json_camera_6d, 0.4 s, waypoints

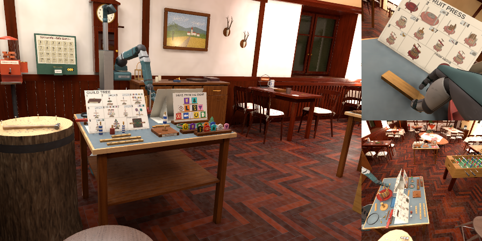R -191 -88 2382, 15 92 35, 47 25 -85, 19, tips 15 23 125, 15 70 126, 6 44 74. Base. Camera 1311, 5 -97 -25
{"arm": {"position": [-0.191, -0.088, 2.382], "rotation": [0.870, -0.293, 0.396, 0.469, 0.246, -0.848], "gripper": 0.019, "thumb": [0.015, 0.023, 0.125], "index": [0.015, 0.070, 0.126], "middle": [0.006, 0.044, 0.074]}, "base": [0.000, 0.000, 0.000]}

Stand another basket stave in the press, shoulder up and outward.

{"arm": {"position": [-0.192, -0.073, 2.384], "rotation": [0.874, -0.299, 0.382, 0.457, 0.245, -0.855], "gripper": 0.019, "thumb": [0.015, 0.024, 0.125], "index": [0.015, 0.070, 0.126], "middle": [0.006, 0.044, 0.075]}, "base": [0.000, 0.000, 0.000]}
